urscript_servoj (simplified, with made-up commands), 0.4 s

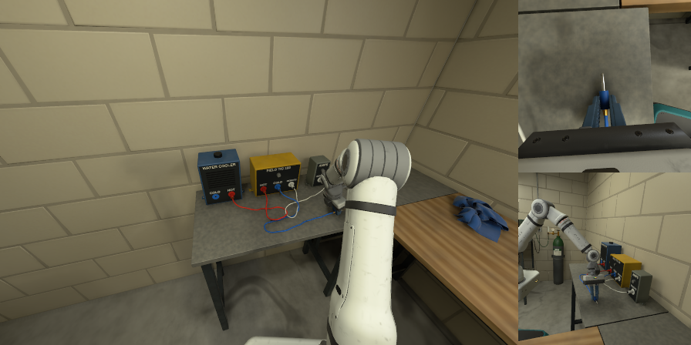R joints 13 34 100 -31 38 81, 625 -199 879, 12 -35 -93, -94 -34 0, 14. Torso joints 436. Base. Camera 14 153 1488, 84 3 -55, 4 -100 0
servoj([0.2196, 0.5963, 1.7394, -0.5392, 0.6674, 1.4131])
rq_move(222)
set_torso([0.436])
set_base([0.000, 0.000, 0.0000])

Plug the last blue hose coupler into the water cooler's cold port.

servoj([0.2540, 0.4153, 1.7890, -0.2691, 0.5991, 0.6043])
rq_move(254)
